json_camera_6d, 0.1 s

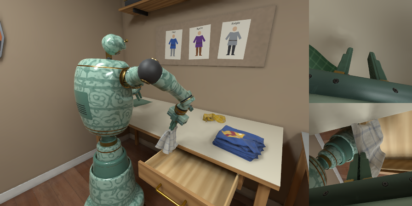R 101 145 864, -29 80 52, 69 56 -47, 2. L -146 -47 1476, 35 84 41, -36 52 -77, 34. Base. Camera 1320, -1 -96 -29
{"right": {"position": [0.101, 0.145, 0.864], "rotation": [0.666, -0.221, 0.713, 0.687, 0.555, -0.469], "gripper": 0.002}, "left": {"position": [-0.146, -0.047, 1.476], "rotation": [0.866, -0.127, -0.484, -0.356, 0.523, -0.774], "gripper": 0.034}, "base": [0.000, 0.000, 0.000]}

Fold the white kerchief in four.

{"right": {"position": [0.083, 0.165, 0.838], "rotation": [0.667, -0.215, 0.714, 0.683, 0.560, -0.469], "gripper": 0.005}, "left": {"position": [-0.146, -0.046, 1.476], "rotation": [0.866, -0.126, -0.484, -0.356, 0.523, -0.774], "gripper": 0.034}, "base": [0.000, 0.000, 0.000]}
